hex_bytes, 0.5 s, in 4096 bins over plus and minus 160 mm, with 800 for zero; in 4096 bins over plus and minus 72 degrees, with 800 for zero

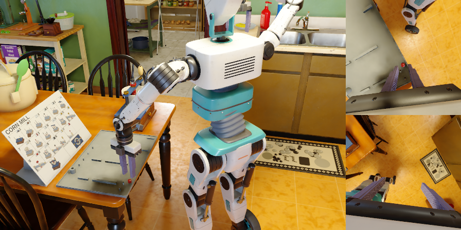R 358 517 1882, 0 100 0, 86 0 51, 128. L -215 910 1119, 0 100 0, 83 0 -55, 34. Base. Camera 1732, -1 49 87, 100 3 0

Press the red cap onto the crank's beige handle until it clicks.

8008008008008008000008047FE94D800800800BBA800800800
